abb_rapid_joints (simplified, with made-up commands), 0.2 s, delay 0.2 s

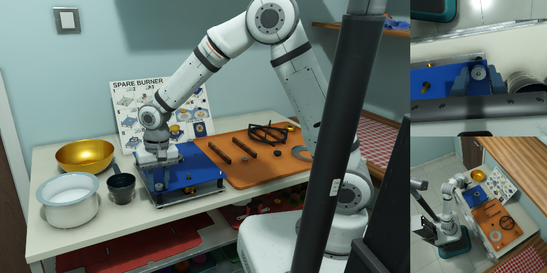R joints -60 25 113 0 43 49, 296 415 79, -1 -1 -100, -20 98 -1, 32. Torso joints 435. Base. Camera -451 436 585, 89 -18 -42, -19 -98 3
MoveAbsJ [-60.3,25.0,112.9,0.2,42.7,48.8], v10, fine, tool0;
g_MoveTo 32.2;
Set_torso [435.0];
Set_base [0.0,0.0,0.0];

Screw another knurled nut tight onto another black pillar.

MoveAbsJ [-60.4,24.9,113.0,-0.2,42.6,-4.5], v10, fine, tool0;
